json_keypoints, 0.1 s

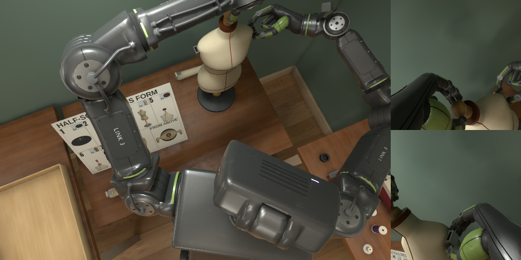R 547 -6 411, -46 81 -35, 87 50 1, 19, tips 15 29 125, 24 63 125, 7 63 125, -10 43 56, -22 42 51. L 500 78 540, 0 0 -100, -95 -31 0, 27, tips 15 -25 124, 24 -68 126, 6 -67 125, -9 -40 66, -22 -39 60. Base. Camera 36 95 1109, 25 5 -97, 13 -99 -1
{"right": {"points": [603.1, -104.3, 452.6, 530.4, -16.2, 410.7, 564.5, 3.3, 410.9], "thumb": [15.2, 28.5, 124.6], "index": [23.6, 63.0, 125.0], "middle": [6.9, 62.6, 125.3], "ring": [-9.7, 43.0, 55.9], "little": [-22.0, 41.8, 51.2]}, "left": {"points": [499.9, 77.9, 659.8, 477.3, 70.5, 539.8, 522.4, 85.1, 539.8], "thumb": [14.9, -25.0, 124.5], "index": [23.9, -67.6, 125.7], "middle": [6.4, -67.3, 125.5], "ring": [-9.5, -39.7, 65.8], "little": [-21.5, -38.8, 59.5]}, "base": [0.0, 0.0, 0.000]}

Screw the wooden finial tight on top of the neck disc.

{"right": {"points": [603.2, -105.1, 452.6, 536.9, -13.5, 410.8, 558.3, -1.2, 410.9], "thumb": [15.6, 42.4, 120.7], "index": [22.6, 58.0, 123.6], "middle": [5.9, 55.1, 122.1], "ring": [-9.8, 43.2, 55.7], "little": [-21.3, 40.9, 52.0]}, "left": {"points": [499.0, 75.6, 660.2, 487.0, 66.6, 540.1, 511.7, 85.3, 540.3], "thumb": [14.9, -28.7, 124.4], "index": [23.6, -64.1, 125.6], "middle": [6.4, -64.1, 125.4], "ring": [-9.5, -39.9, 66.5], "little": [-21.4, -38.8, 59.8]}}
